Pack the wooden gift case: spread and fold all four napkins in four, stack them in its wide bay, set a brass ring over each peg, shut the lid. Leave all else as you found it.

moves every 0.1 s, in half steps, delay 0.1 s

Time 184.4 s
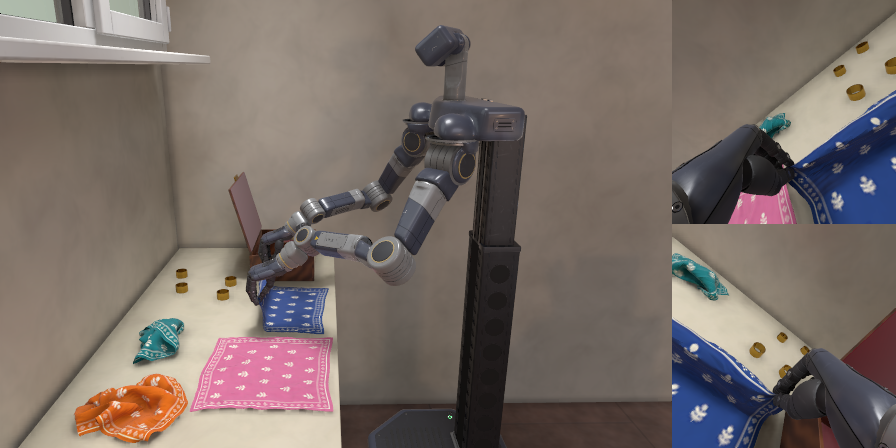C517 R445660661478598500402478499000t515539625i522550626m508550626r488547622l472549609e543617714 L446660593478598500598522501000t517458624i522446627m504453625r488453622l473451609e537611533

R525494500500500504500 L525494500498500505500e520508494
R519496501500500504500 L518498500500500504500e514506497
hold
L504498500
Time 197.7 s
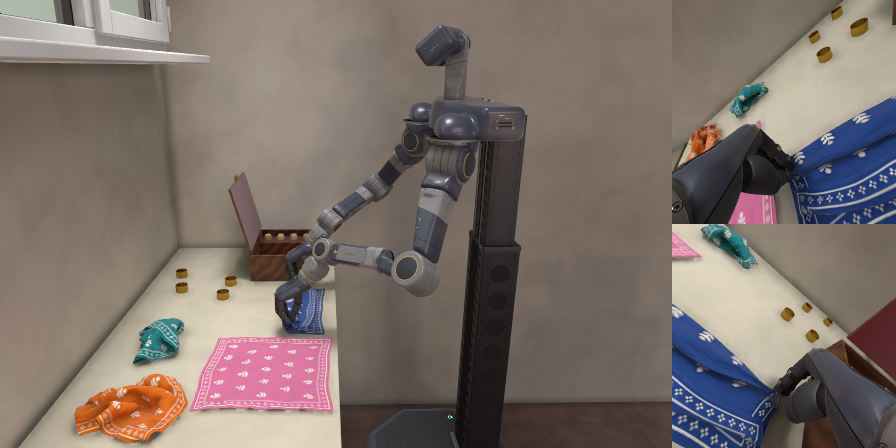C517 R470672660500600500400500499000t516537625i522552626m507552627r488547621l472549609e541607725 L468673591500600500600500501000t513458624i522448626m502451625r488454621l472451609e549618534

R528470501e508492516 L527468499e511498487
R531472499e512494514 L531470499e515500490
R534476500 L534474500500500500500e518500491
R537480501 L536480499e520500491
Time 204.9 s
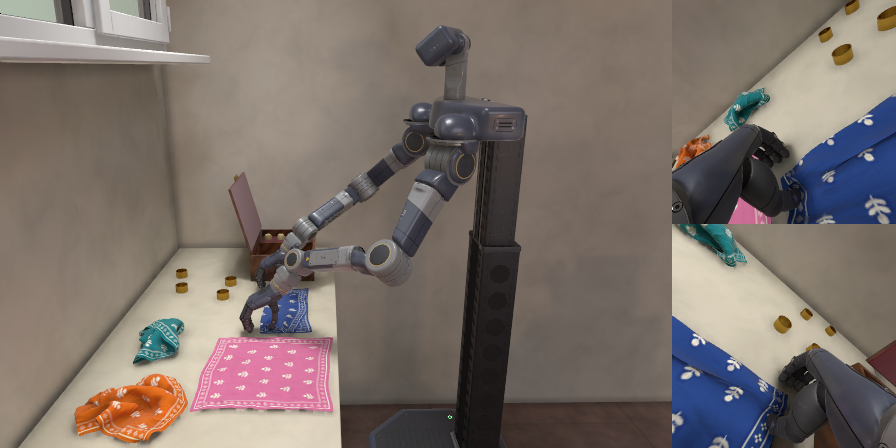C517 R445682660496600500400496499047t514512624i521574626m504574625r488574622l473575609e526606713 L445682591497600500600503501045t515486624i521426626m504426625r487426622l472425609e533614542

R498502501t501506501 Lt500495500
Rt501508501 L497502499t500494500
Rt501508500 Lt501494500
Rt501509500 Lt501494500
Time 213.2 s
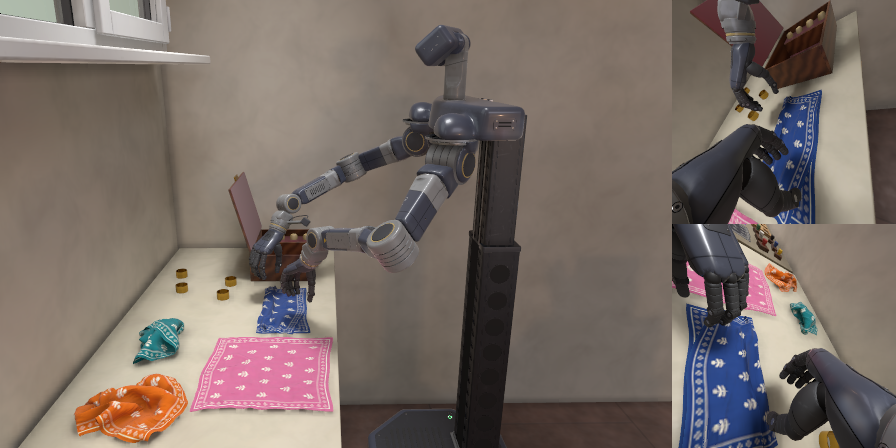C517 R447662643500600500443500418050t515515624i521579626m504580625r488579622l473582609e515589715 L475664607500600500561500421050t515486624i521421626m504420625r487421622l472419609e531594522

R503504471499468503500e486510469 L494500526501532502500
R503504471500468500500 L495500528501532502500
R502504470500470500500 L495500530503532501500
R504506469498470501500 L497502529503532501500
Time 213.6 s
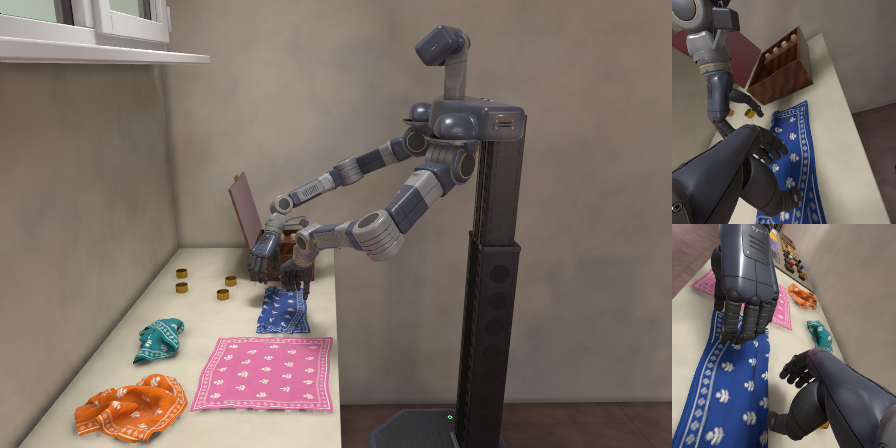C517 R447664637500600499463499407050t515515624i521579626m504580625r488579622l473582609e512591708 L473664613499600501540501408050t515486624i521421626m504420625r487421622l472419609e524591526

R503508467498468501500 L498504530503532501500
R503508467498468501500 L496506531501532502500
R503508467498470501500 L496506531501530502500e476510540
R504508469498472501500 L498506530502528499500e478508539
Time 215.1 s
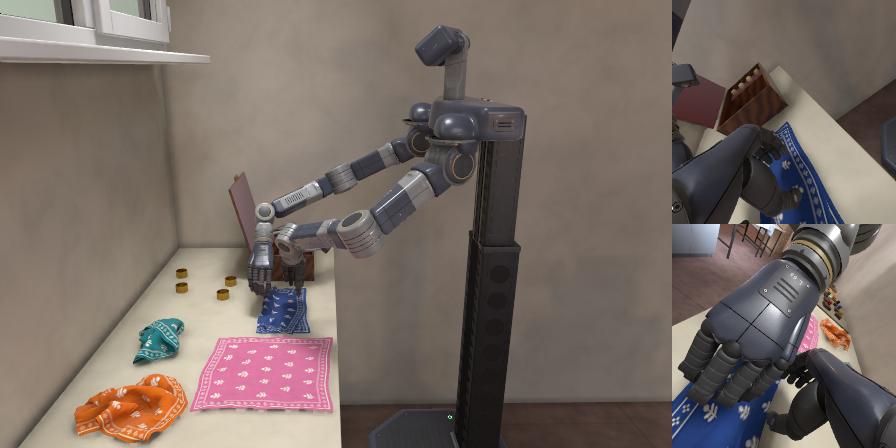C517 R447667624500600497502497400050t515515624i521579626m504580625r488579622l473582609e506593689 L472667625500600503502503400050t515486624i521421626m504420625r487421622l472419609e516595540

hold
hold
hold
R504498500 L502500499
R507498496 L504500495 B502499499
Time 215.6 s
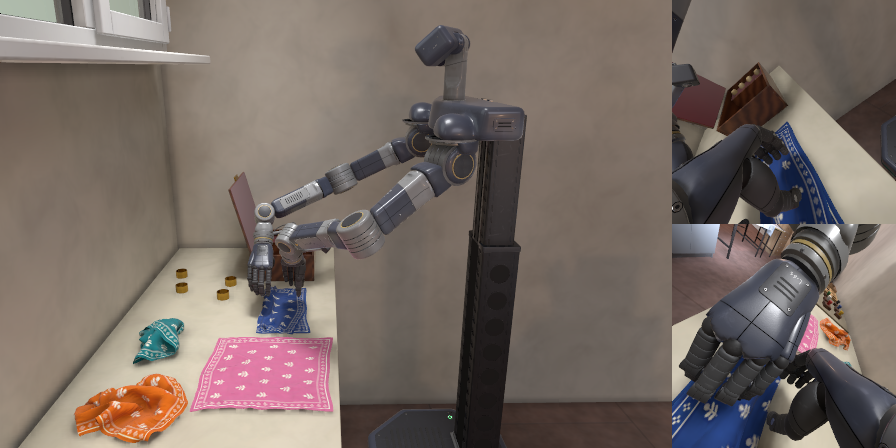C517 R447667624500600497502497400050t515515624i521579626m504580625r488579622l473582609e506593689 L472667625500600503502503400050t515486624i521421626m504420625r487421622l472419609e516595540

R511498494 L508498494 B503499498
R511500492500498500500 L511498492 B505498497
R514500488 L515500490500498500500 B506497496
R518498483500498500500 L518500486 B508497495
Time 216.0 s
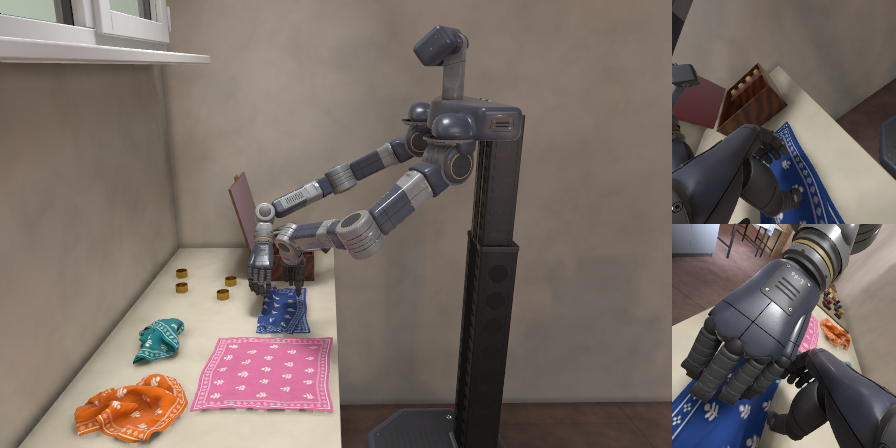C517 R447667624500600497502497400050t515515624i521579626m504580625r488579622l473582609e505594691 L472667625500600503501503400050t515486624i521421626m504420625r487421622l472419609e515595539

R520498482500498500500 L518498483500498500500 B509497494
R524498478500496500500 L522498482500498500500 B510496493
R525498475e497498499 L524500478500496500500 B511495492
R527498474500498500500 L526500477 B512494492
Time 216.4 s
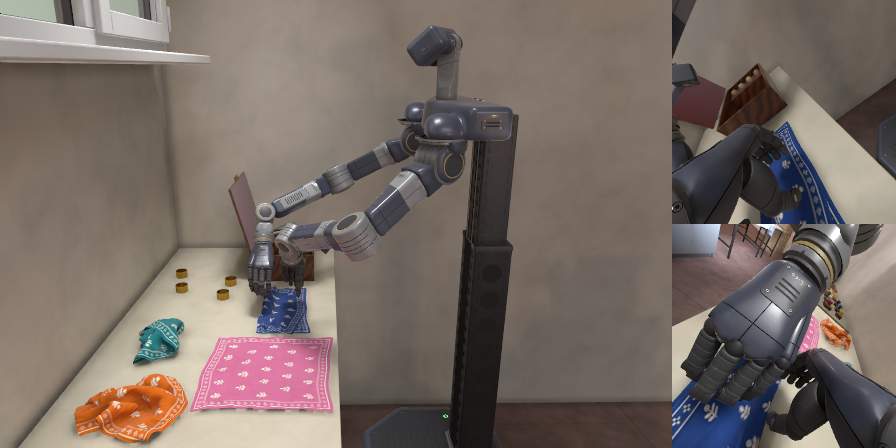C517 R447667624500600498502498400050t515515624i521579626m504580625r488579622l473582609e503594695 L472667624500600503501503400050t515486624i521421626m504420625r487421622l472419609e513596537

R529498473500496500500 L528498476500496500500 B513494491
R531498472 L530498475e519492472 B514494491
R532498471500496500500 L531500474498496501500e519492472 B515494490
R531498470500496500500 L531500472e523496472 B515494490
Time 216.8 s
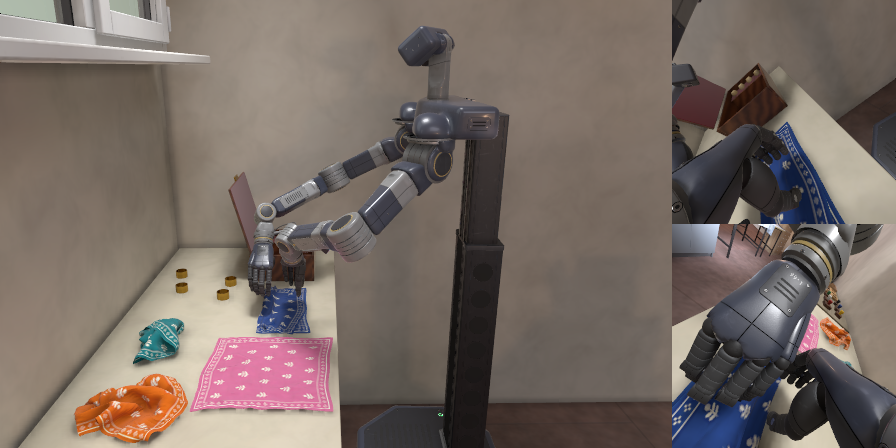C517 R447667624500600498501498400050t515515624i521579626m504580625r488579622l473582609e499594700 L471667625499600503501503400050t515486624i521421626m504420625r487421622l472419609e509595535

R533500469500496500500 L532498471500496500500e525498471 B515494490
R533498469500496500500 L532498471500496500500 B515494490
R533498469498496501500 L532500471499496498500 B515493490
R531498470498496501500 L531498474499496498500 B514493490
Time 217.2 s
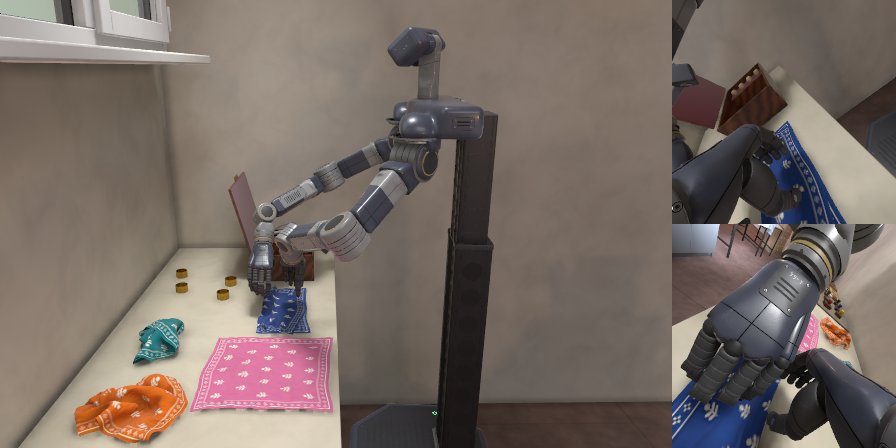C517 R447667624500600498501498400050t515515624i521579626m504580625r488579622l473582609e495595705 L471667625500600503501503400050t515486624i521421626m504420625r487421622l472419609e506594533

R532500471499496498500 L530498475500496500500 B514494490
R529498473500496500500 L530500475 B513495491
R526498472 L528500476500498500500 B513495492
R527498474500498500500e495496491 L524498478500496500500 B512495492
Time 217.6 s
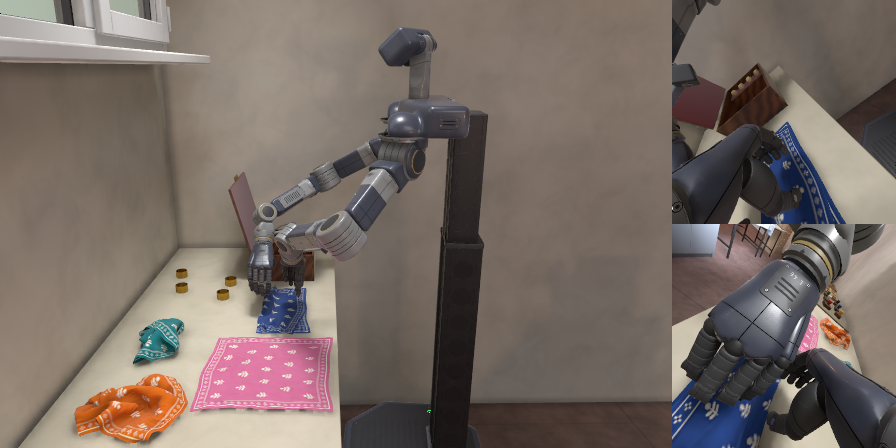C517 R447667624500600498501498400050t515515624i521579626m504580625r488579622l473582609e491596709 L471667625499600503501503400050t515486624i521421626m504420625r487421622l472419609e504594532

R524498478500496500500e495494491 L524498481 B511495492
R520498482 L520500482500498500500 B510496493
R519498485500498500500 L519500485 B509496495
R518498486 L517498489500498500500 B507497496
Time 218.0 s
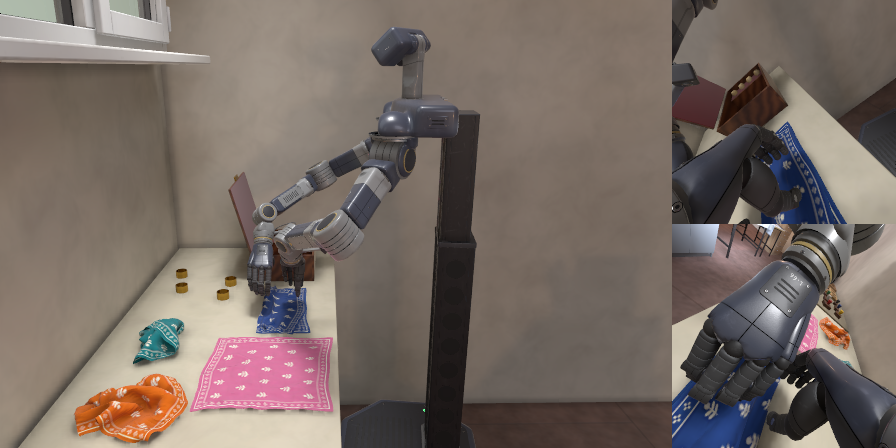C517 R447667625500600498501498400050t515515624i521579626m504580625r488579622l473582609e488595711 L471667625500600503501503400050t515486624i521421626m504420625r487421622l472419609e503593532

R514498488500498500500 L513498491 B505498496
R511498492 L510498493 B504499497
L509498495 B503499498
R504500498
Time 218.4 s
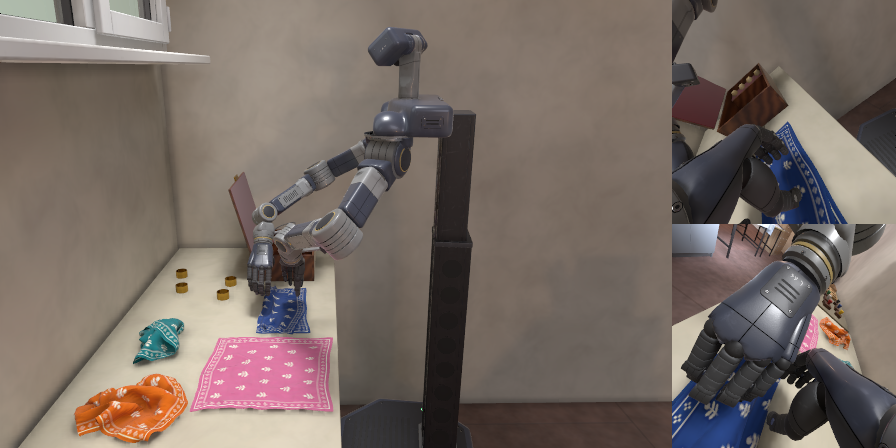C517 R447667625500600498501498400050t515515624i521579626m504580625r488579622l473582609e487595712 L471667625500600503501503400050t515486624i521421626m504420625r487421622l472419609e502592532

hold
hold
hold
L503498501
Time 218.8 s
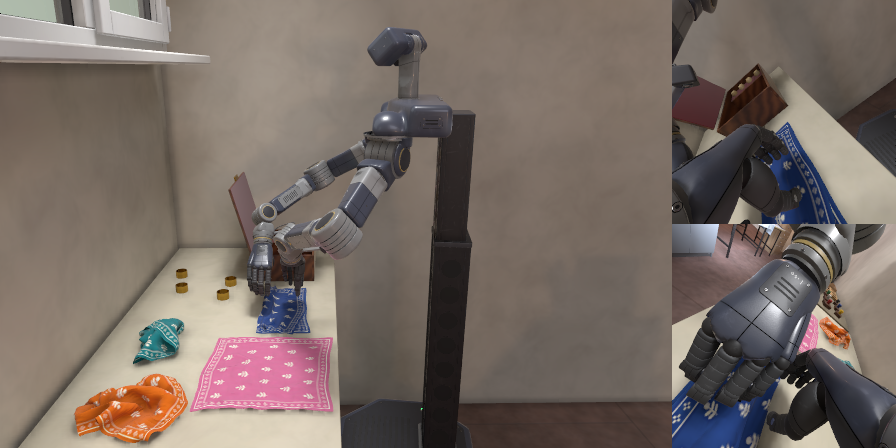C517 R447667625500600498501498400050t515515624i521579626m504580625r488579622l473582609e487595712 L471667625500600503500503400050t515486624i521421626m504420625r487421622l472419609e502592532

Re498504501 Le497504499
R503496501e496508505 Le496508497
Re495512507 L501498502e495512496
Re495514507 L501496502e495514496
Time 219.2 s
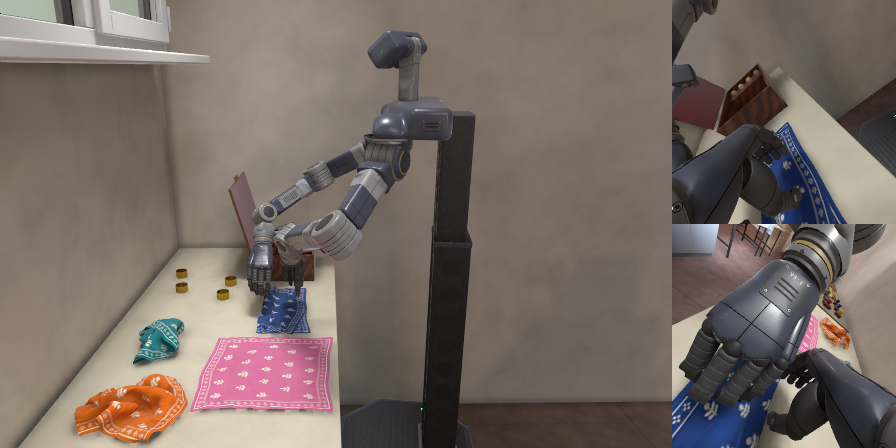C517 R447667624500600498501498400050t515515624i521579626m504580625r488579622l473582609e486597713 L471667625500600503500503400050t515486624i521421626m504420625r487421622l472419609e502594531

Re493518508 Le496518493
Re493520508 Le496520493
Re493520508 Le494520494
R501498502e493518508 Le494520494
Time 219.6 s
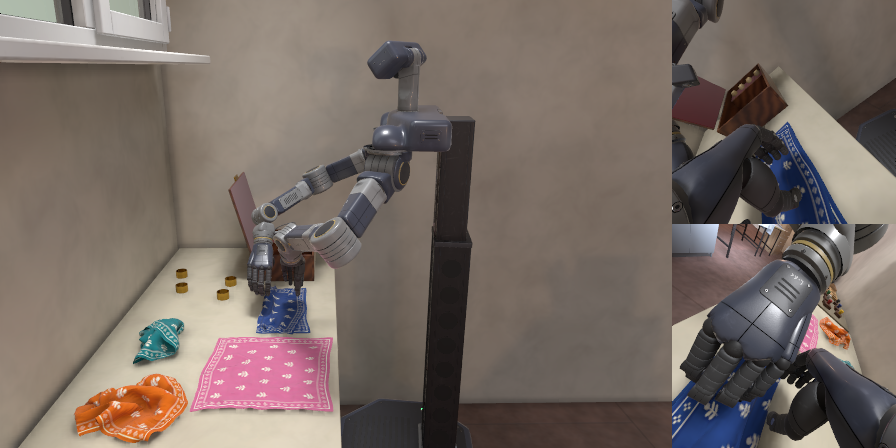C517 R447667625500600498501498400050t515515624i521579626m504580625r488579622l473582609e485601715 L471667625500600503501503400050t515486624i521421626m504420625r487421622l472419609e501598530

Re492520506 Le494520494
Re494518506 Le495518496
Re496514505 L503500501e496514497
R503500501e496510502 Le497510499
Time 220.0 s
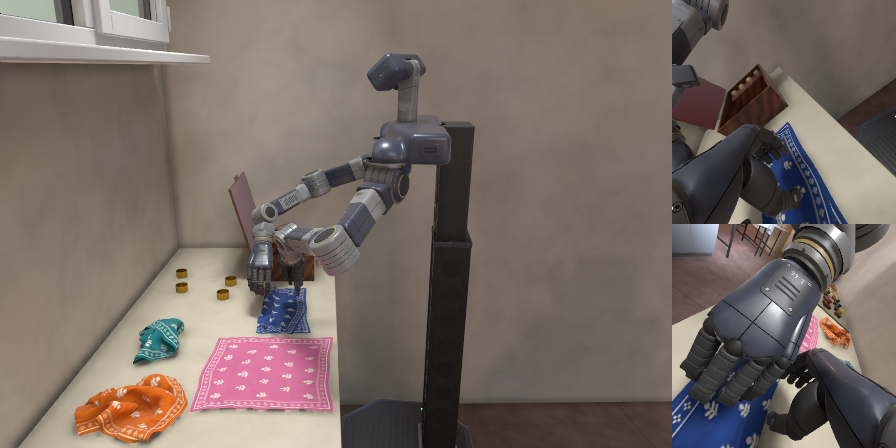C517 R446667625500600498501498400050t515515624i521579626m504580625r488579622l473582609e483604717 L471667625500600503500503400050t515486624i521421626m504420625r487421622l472419609e500601528

Re497508499
hold
hold
hold
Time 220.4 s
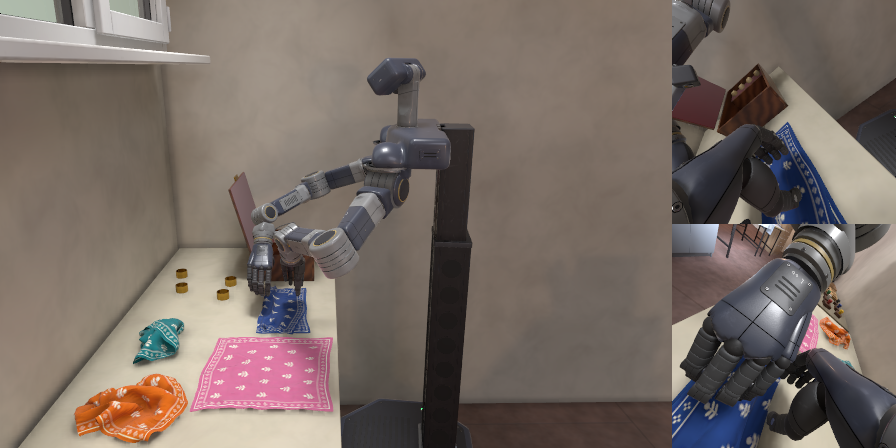C517 R447667625500600498501498400050t515515624i521579626m504580625r488579622l473582609e483605717 L471667625500600503500503400050t515486624i521421626m504420625r487421622l472419609e500602528

hold
R503504501 L501506502
R503510501 L503512501
R503518501 L504518503
R503524501 L504524503500498500500
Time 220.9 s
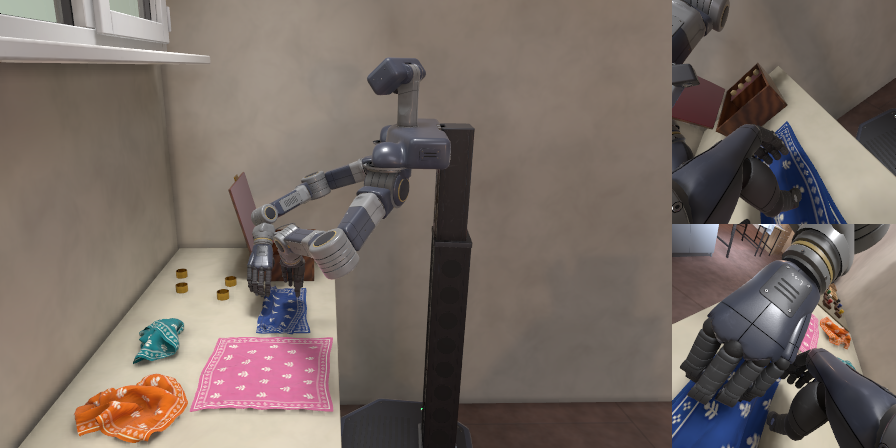C517 R447669625500600498501498400050t515515624i521579626m504580625r488579622l473582609e483606717 L471669625500600503500503400050t515486624i521421626m504420625r487421622l472419609e501604529

R503528501 L503530501
R503532501498498501500 L502534499498498501500
R503534501 L503534501
R501532502500500500500 L501534502
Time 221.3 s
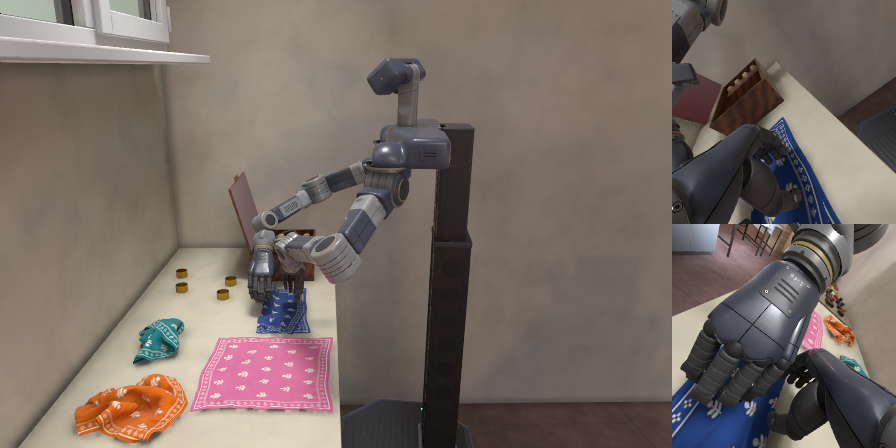C517 R447676624500600497502497400050t515515624i521579626m504580625r488579622l473582609e485611715 L471676625500600503502503400050t515486624i521421626m504420625r487421622l472419609e501607530

R504530503 L501532502
R504526503 L503528501e497508506
R503518501 L503518501e496504505
R500512500 L503512501
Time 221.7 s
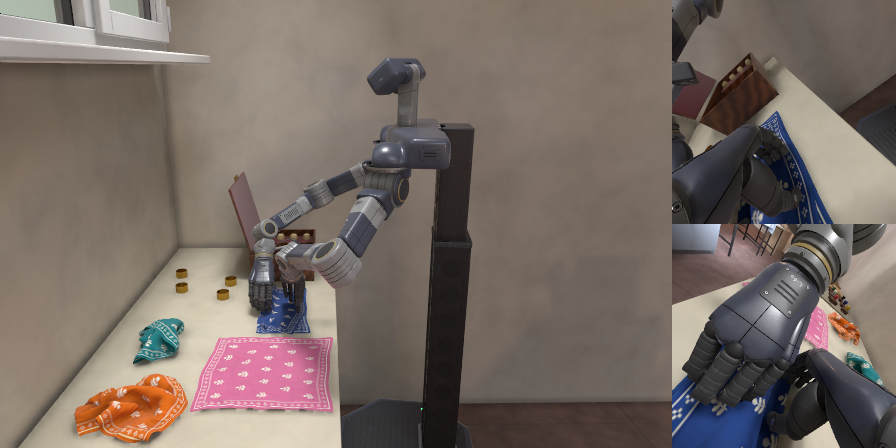C517 R447682625500600497502497400050t515515624i521579626m504580625r488579622l473582609e486614714 L471682625500600503502503400050t515486624i521421626m504420625r487421622l472419609e501610531

hold
L501508502t500500501
Rm501500500
hold
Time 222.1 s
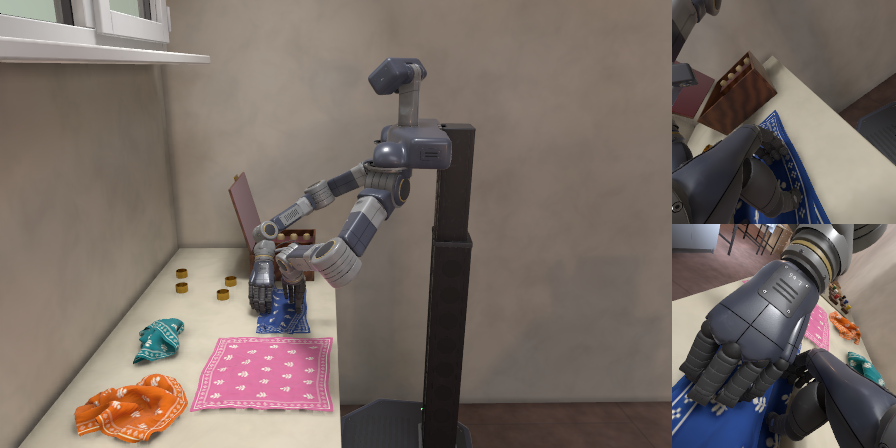C517 R447682624500600498502498400050t515514624i521579626m504579625r488579622l473582609e486614713 L471682625499600502502502400051t515486624i521421625m504420625r487421622l472419609e501610531

Rt499506500i500496500m500496500r500496500l500495500 Lt500496500i500504500m500504500r500504500l500503500
Ri500495500m500495500r500495500l500494500 Lt500495500i500505500m500505500r500505500l500504500
Rt500505500i500495500r500495500l500494500 Li500505500r500505500
R503506501t500505500i500494500m500495500r500495500l500494500 Li500505500m500505500r500505500l500504500
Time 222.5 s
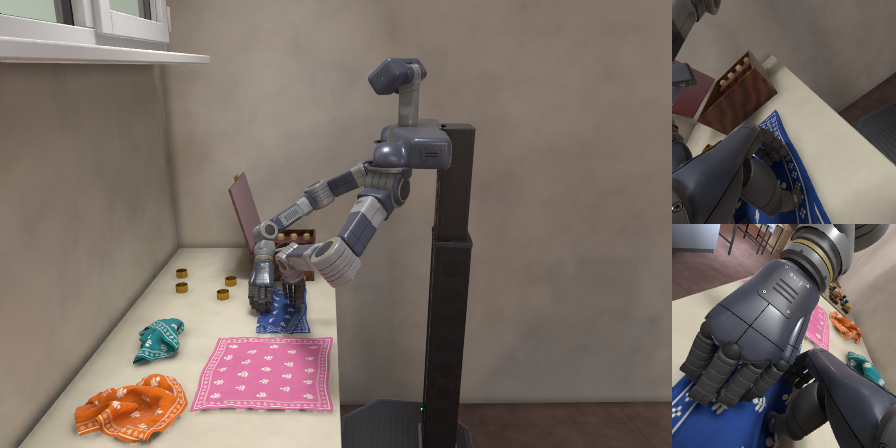C517 R447682625500600498502498400045t515515624i521575626m504576625r488576622l473577609e486614713 L471682625499600502502502400047t515486624i521424626m504424625r487424622l472422609e501610531

Ri500494500m500495500r500495500l500494500 Lt500495500i500506500m500505500r500505500l500504500
Ri500494500m500495500r500495500l500494500 Li500506500r500505500l500504500
Rt500501500i500494500m500495500r500495500l500495500 Lt500499500i500506500m500505500r500505500l500504500
Ri500494500m500495500r500495500l500495500 Li500506500m500505500r500505500l500505500
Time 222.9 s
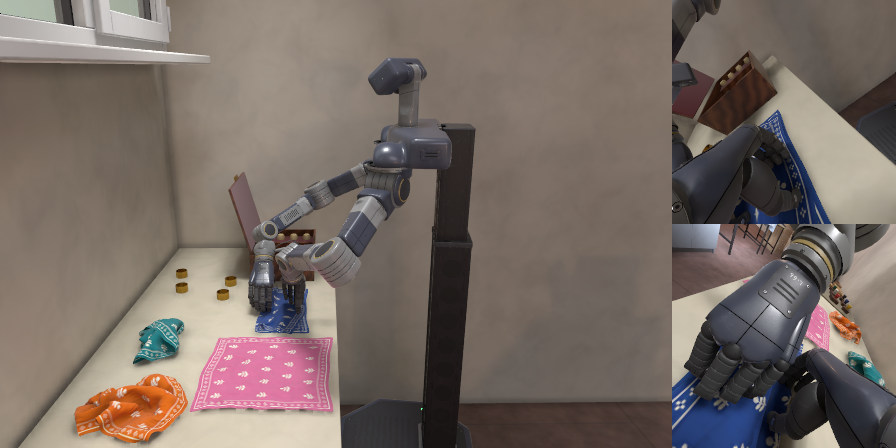C517 R447682625500600498502498400039t515515624i521569626m504570625r488570622l472570609e486614713 L471682625499600502502502400042t515486624i521429626m504429625r488430622l472426609e501610531

Ri500494500m500495500r500495500l500495500 Li500507500r500505500l500505500
Rt500501500i500494500m500495500r500495500l500495500 Li500507499m500505500r500505500l501505500
Ri500494500m500495500r500495500l500495500 Li500508499m500505500r500505500l501506500
Ri500494500m500495500r500495500l500495500 Li500507499r500505500l500506500
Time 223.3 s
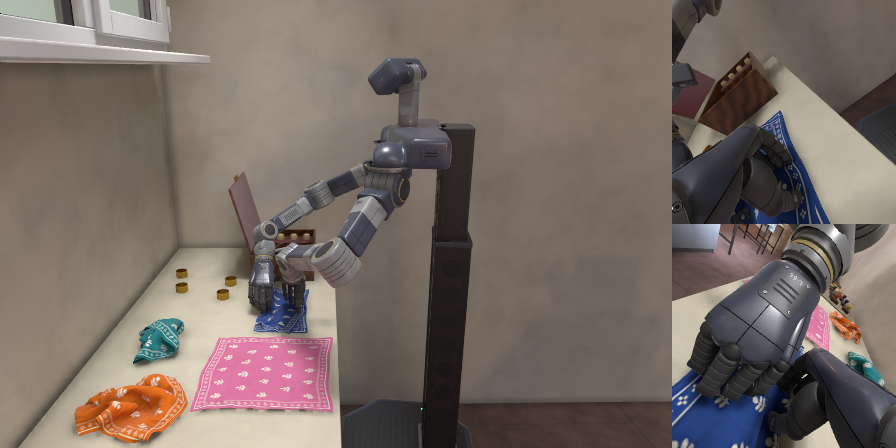C517 R447682624500600498502498400033t515515624i521562626m504564625r488564622l472564609e486614713 L471682625499600503502503400037t515487624i521435626m504435625r488436622l472432609e501610531

Ri500493499m500495500r500495500l500496500 Li500505500m500505500r500505500l500506500
Ri500493499m500495500r500495500l500495500 Li500505500m500505500r500505500l500506500
Ri500493500m500495500r500495500l500495500 Li500505500r500505500l500506500
Ri500495500m500495500r500495500l500495500 Li500506500m500505500r500505500l500506500
